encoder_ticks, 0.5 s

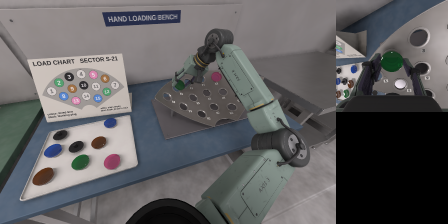R joints 60 89 -58 92 -80 91 -150, 795 -61 1017, 35 43 -84, 16 -90 -39, 56. Torso joints 599. Base. Head 0 42. Camera 240 0 1335, 74 0 -67, 0 -100 0
2729,3059,1393,3096,1140,3078,342,56,599,0,0,2048,2049,2529

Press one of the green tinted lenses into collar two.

2720,3035,1371,3108,1115,3049,346,47,599,0,0,2048,2050,2529
